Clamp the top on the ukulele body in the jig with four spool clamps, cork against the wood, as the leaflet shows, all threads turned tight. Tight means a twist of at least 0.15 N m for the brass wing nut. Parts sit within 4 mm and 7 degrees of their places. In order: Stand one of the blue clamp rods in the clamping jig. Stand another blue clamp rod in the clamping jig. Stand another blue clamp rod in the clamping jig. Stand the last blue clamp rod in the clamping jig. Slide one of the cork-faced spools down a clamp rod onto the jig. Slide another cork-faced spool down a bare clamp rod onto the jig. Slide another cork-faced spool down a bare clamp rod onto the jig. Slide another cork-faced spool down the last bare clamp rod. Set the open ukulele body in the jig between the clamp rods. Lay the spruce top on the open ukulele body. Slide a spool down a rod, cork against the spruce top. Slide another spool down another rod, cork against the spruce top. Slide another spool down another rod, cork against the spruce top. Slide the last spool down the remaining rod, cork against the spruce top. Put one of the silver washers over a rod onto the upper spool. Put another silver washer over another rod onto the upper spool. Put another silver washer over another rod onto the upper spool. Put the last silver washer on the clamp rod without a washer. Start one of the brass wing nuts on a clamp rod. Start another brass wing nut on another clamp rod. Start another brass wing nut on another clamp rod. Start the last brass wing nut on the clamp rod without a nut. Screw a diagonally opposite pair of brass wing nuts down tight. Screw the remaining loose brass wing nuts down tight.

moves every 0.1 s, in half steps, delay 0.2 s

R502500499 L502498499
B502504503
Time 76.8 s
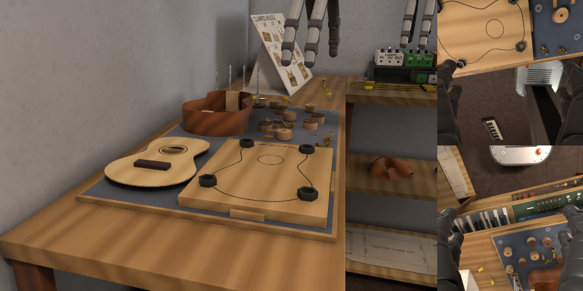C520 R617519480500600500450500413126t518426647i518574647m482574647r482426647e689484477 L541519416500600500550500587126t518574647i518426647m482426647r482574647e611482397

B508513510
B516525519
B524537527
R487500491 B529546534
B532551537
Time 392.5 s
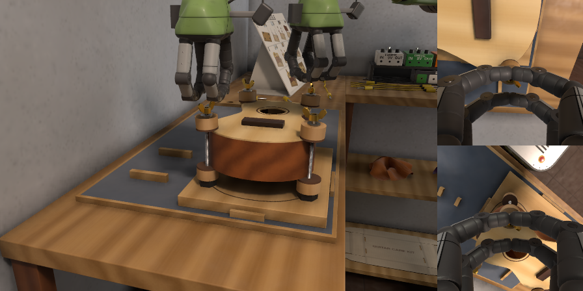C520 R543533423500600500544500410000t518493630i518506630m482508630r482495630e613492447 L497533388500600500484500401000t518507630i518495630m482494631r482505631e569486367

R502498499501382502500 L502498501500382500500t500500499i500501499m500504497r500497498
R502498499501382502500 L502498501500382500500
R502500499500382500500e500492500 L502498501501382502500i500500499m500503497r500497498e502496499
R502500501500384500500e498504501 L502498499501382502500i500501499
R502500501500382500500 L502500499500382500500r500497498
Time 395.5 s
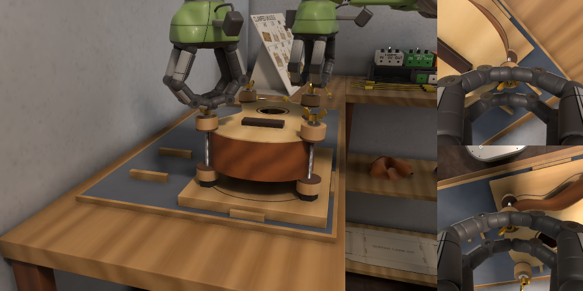C520 R543535423500600500461500408000t518493630i518506630m482508630r482495630e613494447 L496535388500600500415500447000t518506630i518495629m482494631r482505631e569491367

R502496501500382500500 L502494499500382500500
R500498500501382502500m500497499 L500498500501382502500
R502500499501382502500 L502500499501382502500
R504498499500382500500e500494500 L502498501500382500500t500496498i500506497m500509495r500492495e504490499
R504498501500382500500 L502498501500382500500t500500499i500501500m500504498r500497498
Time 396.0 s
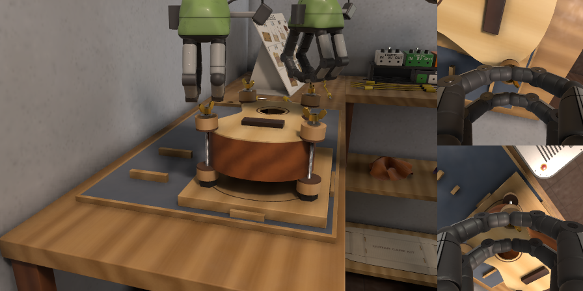C520 R543533423500600500570500429000t518493630i518506630m482508630r482495630e615486447 L496533388500600500516500401000t518506630i518495629m482494631r482505631e570484367

R502500501500382500500e498502501 L502500501500382500500i500501499
R502498499500382500500e498504499 L502498499501382502500t500500499i500501499m500503497r500497498e500488500
R502498499500382500500m500498499 L502498499501382502500i500501499
R502500499500382500500e500500500 L502498499500382500500
R502500501500382500500e498510501 L502498499500382500500m500503498r500497498
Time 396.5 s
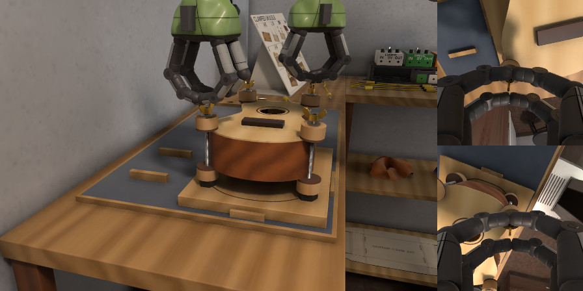C520 R543533423500600500598500517000t518493630i518506630m482508630r482495630e615487447 L497534388500600500591500458000t518508630i518495630m482494631r482506631e570482367

R502502501500390500500 L502500499501390502500
R501512502500428500500 L502512501501428502500r500498498
R502524499500482500500 L504524501500480500500
R502520499501544502500 L502520499500544500500m500503498
R502506499501592502500e500512500 L500506500500592500500
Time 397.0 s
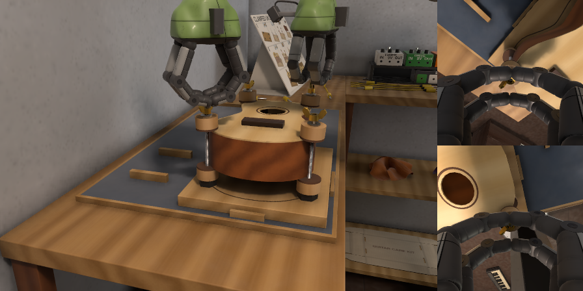C520 R543535423501600500552499585000t518493630i518506630m482508630r482495630e615487447 L497535388500600500592500540000t518508630i518495630m482493631r482506630e571477366

R502500501498614501500 L502500499500614500500i500502499
R502500501498618501500 L504500501500618500500t500496498i500505497m500506496r500494496
R502498499500618500500 L502500499500618500500t500494497i500509495m500511494r500490494
R502498499500618500500 L502500499500618500500t500494497r500489494
R502500499500618500500 L502498499500618500500m500511494
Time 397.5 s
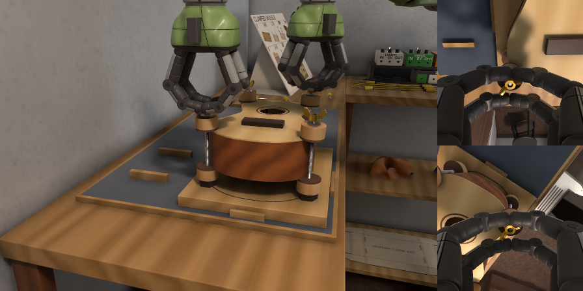C520 R543537423500600500599500515000t518493630i518506630m482508630r482495630e615491447 L497537388500600500590500456000t518507629i518495629m482494630r482506629e570482367

R502500499500618500500 L502498501500618500500t500494497
R502500499500618500500 L502500499500618500500
R502500501500618500500e496504499 L502500499499620498500m500511494r500489494e492522502
R502500501500618500500 L502498499498618501500i500509495
R502500499499618498500e498498499 L502500501500618500500m500512494
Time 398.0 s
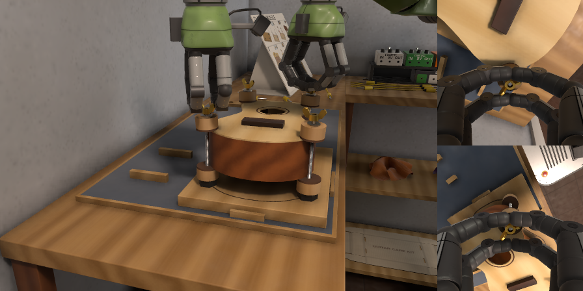C520 R543537423499600500561500420000t518493630i518506630m482508630r482495630e613497447 L497537388500600500505500400000t518506630i518495629m482494630r482505630e570486367

R502500499500618500500e498492499 L502500501500618500500
R502500499500618500500 L502500499500618500500
R502500501500618500500e498502501 L502500499500618500500
R500498500500610500500 L502498499500610500500r500488494
R502498499500572500500e500496500 L502500499500572500500
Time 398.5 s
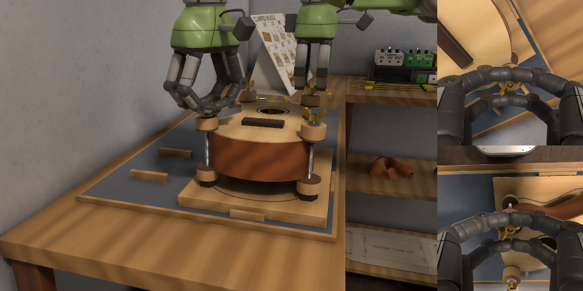C520 R543537423500600500459500409000t518493630i518506630m482508630r482495630e613497446 L497537388500600500414500448000t518506630i518496629m482495631r482505630e569492367

R502500499
L502498501498504501500
R502500501
L502498499500500500500
L502500499
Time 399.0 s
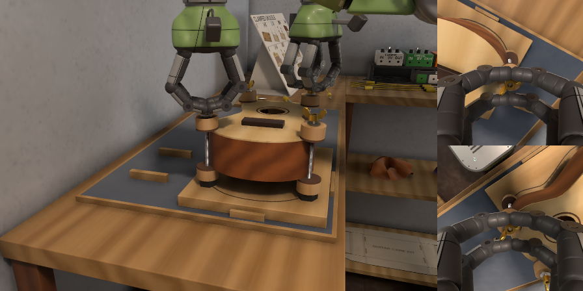C520 R543537423500600500425500433000t518493630i518506630m482508630r482495630e613496446 L497537388500600499401500489000t518507630i518496629m482494631r482505631e568494367

hold
hold
hold
R502492499500454500500 L502492501500452500500
R502484499498406501500 L502484501500404500500
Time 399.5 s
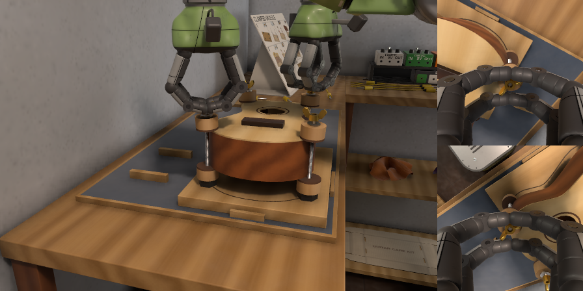C520 R543537423500600500426500433000t518493630i518506630m482508630r482495630e613496446 L497537388500600500401500488000t518507630i518496629m482494631r482505631e568494367

R502480499498384501500 L502480499501384502500
R504482501501382502500e500484500 L502480499501384502500e502478499
R502488501501382502500e500498500 L502486499500382500500e500480500
R502496499500382500500 L502496501500382500500
R500500500500382500500 L502500499500382500500
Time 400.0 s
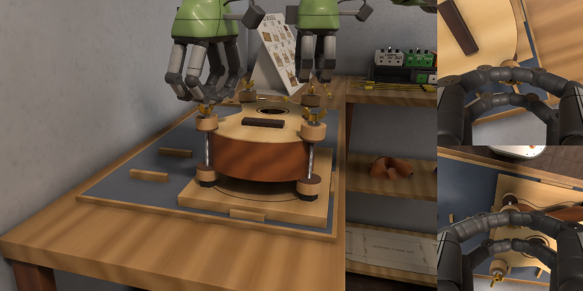C520 R544533423500600500502500400000t518493630i518506630m482508630r482495630e614492447 L497533388499600500444500417000t518506630i518496629m482494631r482505631e569489367

R502500499500382500500 L502500499500382500500
R502498499501382502500 L502498499500382500500
R504498501501382502500 L502498501501382502500t500499499i500503498m500506496r500495497
R502498501501382502500 L502498501501382502500t501500500i500500499m500503498r500497498
R502500501500382500500e500496500 L502498501500382500500r500498498e500490500
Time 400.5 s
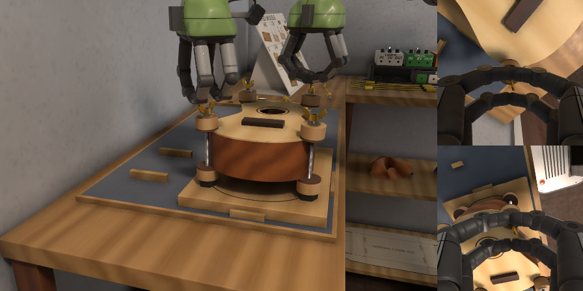C520 R543533423500600500589500455000t518493630i518506630m482508630r482495630e614488447 L496534388500600500547500412000t518507630i518496629m482494631r482505631e570483367

R502498499500382500500e498504499 L502498499500382500500t500500499e498498501
R500500500501382502500 L502498499500382500500
R502498499501382502500e500500500 L502498499501382502500
R504502501500390500500 L502500499501388502500t500499500m500503498
R502512499500430500500 L504512499500430500500
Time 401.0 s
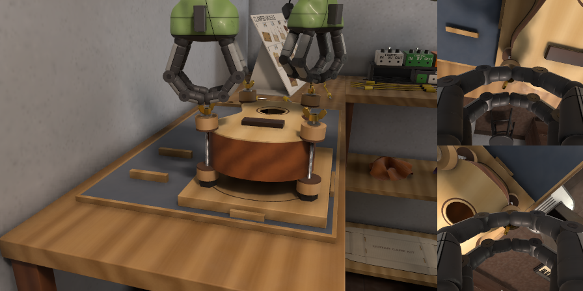C520 R543533423500600500583500556000t518493630i518506630m482508630r482495630e615486447 L496533388500600500600500499000t518508630i518494629m482494631r482506631e570480367

R502524499500480500500r500501499 L502524501500480500500i500502500r500498498
R502520499500542500500 L502520501500544500500
R502508501500592500500 L501506502500592500500
R502500501500614500500r500502499 L502498499500614500500t500498499i500502499m500502498
R502498501500618500500 L502498499500618500500t500497499i500504498m500504497r500495498
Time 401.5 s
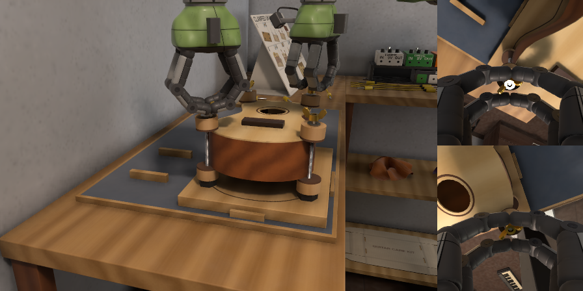C520 R543537423500600500570500572000t518493630i518506630m482508630r482494630e615488447 L497537388500600500598500518000t518508630i518494630m482494631r482507630e570479367

R502498499500620500500 L504500499500618500500t500495497i500507496m500508495r500491495
R502500499500620500500 L502500501500618500500t500494496i500510494m500511493r500489494
R502500499500618500500e496514499 L502498499500618500500r500489494e498508501
R502500499500618500500 L500498500500620500500m500511494
R502500499500618500500 L502498499500620500500t500494497
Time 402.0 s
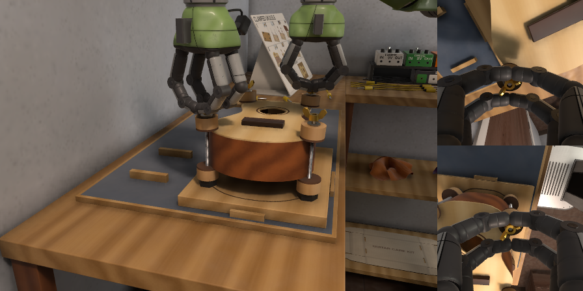C520 R543537423500600500596500473000t518493630i518506630m482508630r482494630e614494447 L497537388500600500564500423000t518507630i518496629m482494630r482505630e570484367

R502500499500618500500e496510499 L502498501500618500500
R502500499500618500500 L502500499500618500500m500512494
R502500501500618500500e498498501 L502500501500618500500r500489494
R502498499498618501500 L502498499500618500500
R502500499498618499500e498498501 L502500499500618500500
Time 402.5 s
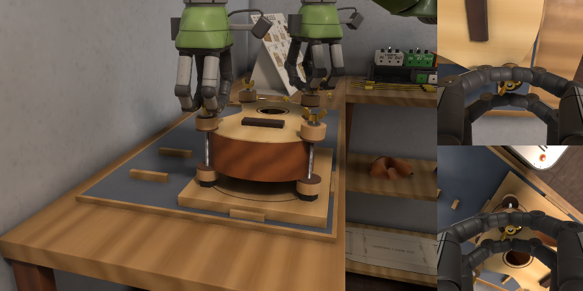C520 R543537423499600500522500402000t518493630i518506630m482508630r482494630e613497446 L497537388500600500462500408000t518507630i518496629m482495630r482505630e570487367

R502500499499618498500 L502500499498618501500
R502498501500604500500e500496500 L502498501498602501500
R502492499500524500500 L502492501500524500500e492518502
R502486501500436500500 L502484499500436500500
R502482501500392500500 L504482499500392500500
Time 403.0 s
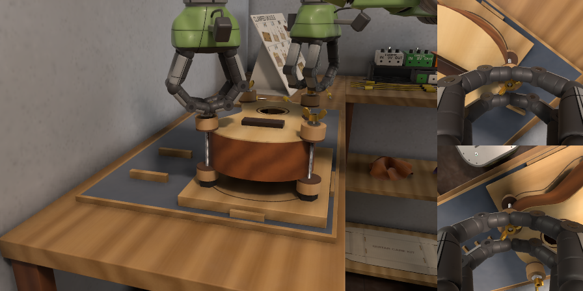C520 R543537423500600500433500426000t518493630i518506630m482508630r482494630e613497446 L497537388500600500403500477000t518507630i518496629m482495631r482505630e569491367

R502480501501382502500 L504480501500382500500m500512493
R504488499500382500500r500503499 L502488501500382500500
R502496499500382500500e504470501 L502494499500382500500e498486501
R500498500500382500500 L502498499500382500500
R500498500501380502500 L500500500500380500500
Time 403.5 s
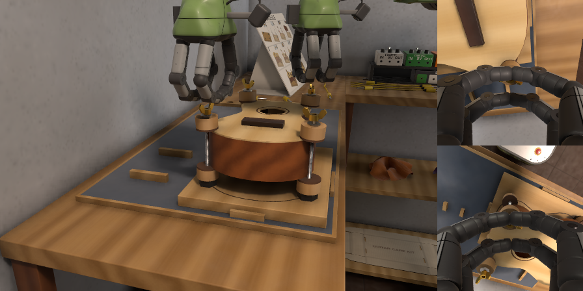C520 R544533423500600500523500403000t518493630i518506630m482508630r482495630e614491447 L497534388500600500463500407000t518507630i518496629m482495631r482505630e569487367

R502500501501382502500e502498501 L502500499500382500500t500496498i500506497m500509495r500491496e500488500
R504500501500382500500 L502498501501382502500t500500499i500501500m500503498r500496499
R502500501500382500500e498506501 L502498501501382502500r500497499
R502498499500382500500 L502498499500382500500t500500499i500501499r500497498
R502498499501382502500e500504500 L504498499500382500500
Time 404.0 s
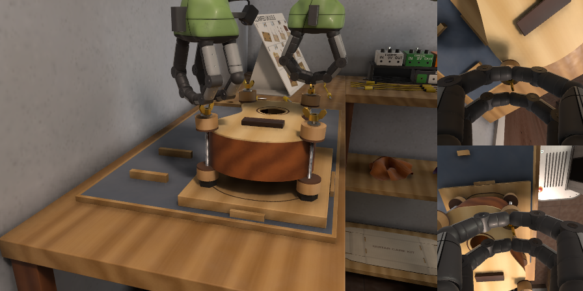C520 R543533423500600500597500474000t518493630i518506630m482508630r482495630e615486447 L497534388500600500564500424000t518507630i518495630m482494631r482506631e570484367

R502498499500382500500e500502500 L502498499500382500500i500501499e502488499
R502498499500382500500r500502499e498506501 L502498501500382500500m500503498r500497498
R502502499500390500500 L502500499501390502500
R502514501501430502500 L502512499501430502500
R504526501500480500500 L502524499500480500500
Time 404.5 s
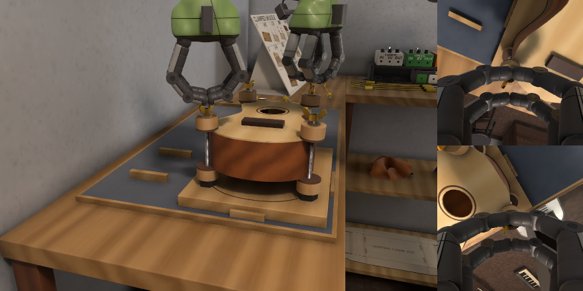C520 R543533423500600500569500572000t518493630i518506630m482508630r482495630e615487447 L497533388500600500598500520000t518508630i518495630m482494631r482506631e570480367

R502518501500542500500 L502520501500544500500r500498498
R500506500500592500500 L502508501500592500500
R502500499500614500500 L502500499500614500500m500503498
R502500499500618500500 L502498499500618500500t500496498i500505497m500506496r500493496
R502500499500618500500 L502498499500618500500t500493497i500509495m500510493r500489494
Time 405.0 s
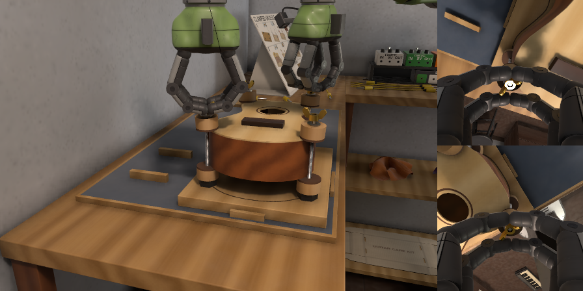C520 R543537423500600500589500546000t518493630i518506630m482508630r482495630e615491447 L497537388500600500599500487000t518508630i518495630m482494631r482507630e570482367

R502500499500620500500 L502500499500620500500m500511494
R502500501500618500500 L502500501500618500500i500509495m500511494
R502500501500618500500 L502500501500618500500r500490495
R502500499500618500500e496512499 L502498499500618500500
R502500499500618500500e499502498 L502498499500618500500m500511494r500489494
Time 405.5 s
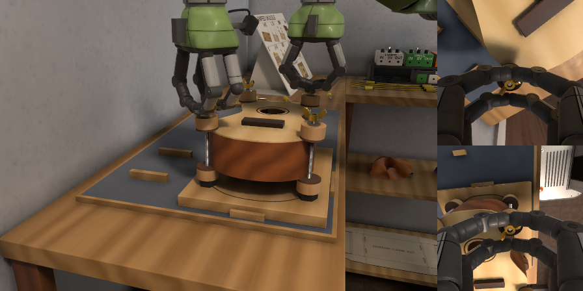C520 R543537423500600500588500453000t518493630i518506630m482508630r482495630e614495447 L497537388500600500546500411000t518506630i518495629m482494630r482505630e570485367

R502500499500618500500t500501499e498498501 L502500499500618500500e496512501
R502498501500618500500 L502500501500618500500m500512494r500489494
R502498501500618500500e498500501 L502500501500618500500
R502500499498618501500 L502500499500618500500m500512493
R502500499498618501500e498498501 L502498499500618500500
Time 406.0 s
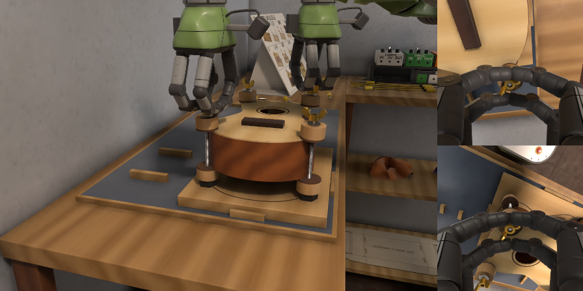C520 R543537423500600500501500400000t518493630i518506630m482508630r482495630e613497446 L497537388500600500444500417000t518506630i518495629m482494631r482505630e569489367

R500500500500610500500 L502498501500610500500
R502500501500572500500 L502500501498572501500
Re500504500 L502500499e496520501
Lt500495497i500507496m500510494r500490495
hold
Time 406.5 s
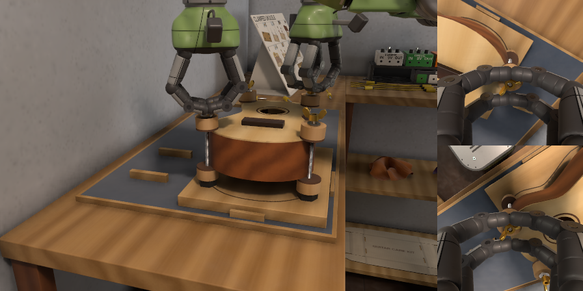C520 R543537423500600500425500434000t518493630i518506630m482508630r482495630e613498446 L497537388500600500401500488000t518506630i518495629m482495631r482505630e568493367

R500498500500500500500 L502498499500500500500
Li500508496m500511494r500490494
Lr500489494
Li500508495
Lt500496497i500507496m500510494r500491495
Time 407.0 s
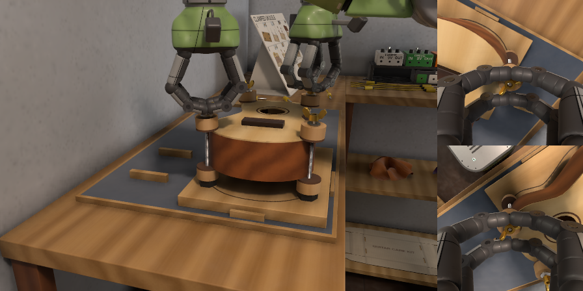C520 R543537423500600500425500434000t518493630i518506630m482508630r482495630e613498446 L497537388500600500401500489000t518506630i518495630m482495631r482505631e568495367

Lt500498499i500503498m500506497r500494497
R502498499r500501499
hold
Li500504498m500507496
hold
Rr500502499
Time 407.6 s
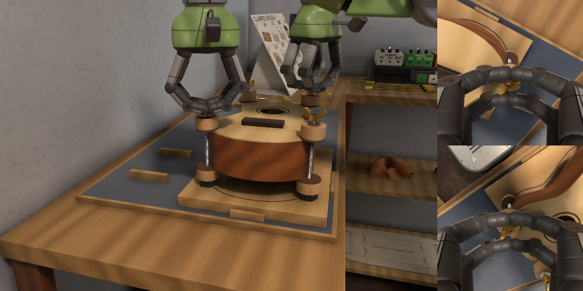C520 R543537423500600500425500434000t518493630i518506630m482508630r482494630e613498446 L496537388500600500401500488000t518507630i518495630m482494631r482505631e568495367

R502496499500474500500 L502496501500474500500
R502488499500430500500 L502490501501430502500
R504484499500396500500 L504482499501396502500
R504482501500384500500e504462501 L504480499502384499500t500496498i500506497m500508495r500492496e502484499
R502484501500382500500 L502484499502382499500i500507496m500509494r500491495
R500492500500382500500 L501492502500382500500t500495497i500508496m500510494r500490494
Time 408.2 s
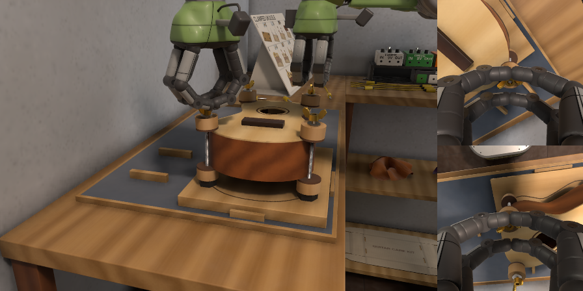C520 R543535422500600500470500405000t518493630i518506630m482508630r482494630e613495447 L497535388500600500421500439000t518507630i518495630m482494631r482505631e569492367

R502500499500382500500 L502500501500382500500t500495497i500508495m500511493r500489494
R502498499501382502500 L502498501500380500500t500494496i500509494m500512492r500488493
R502498501501382502500 L502498499500382500500
R504500501500382500500e500498500 L502498499500382500500t500498499i500503498m500506496r500495497
R504498499500382500500 L504498499500382500500t500500499i500501499m500504497r500497498
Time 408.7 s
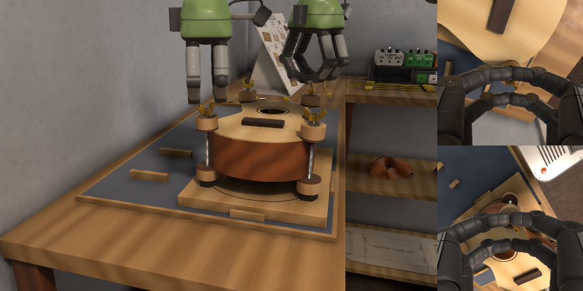C520 R543533423500600500570500428000t518493630i518506630m482508630r482494630e614487447 L497534388500600500517500401000t518506630i518495630m482494631r482505631e569487367

R502498499500382500500r500503499e500502500 L502498499500382500500i500500499m500503497r500498498
R502498499500382500500t500502499e498502501 L502498499500382500500t500500499i500501499e500488500
R502500501500382500500 L502498501501382502500
R501500502500382500500e500500500 L502498501501382502500m500503498
R502498499498382501500 L502498501500382500500
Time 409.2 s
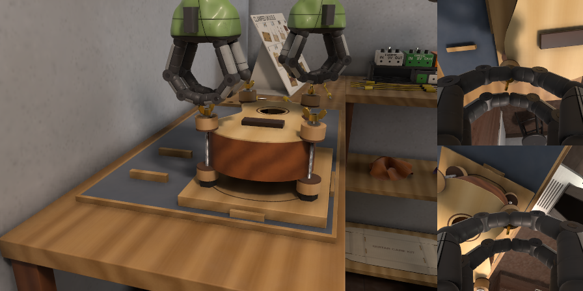C520 R543533422500600500596500527000t518493630i518506630m482508630r482495630e615487447 L497534388500600500595500467000t518508630i518494630m482494631r482506630e570481367

R502506499499406502500 L502506499500408500500r500498498
R502520501501452502500e507498502 L502520499500452500500
R502524501500512500500e502504501 L502524499500512500500
R502512499500570500500 L502512499501570502500i500502499
R502502499500606500500 L502502499501606502500t500498500
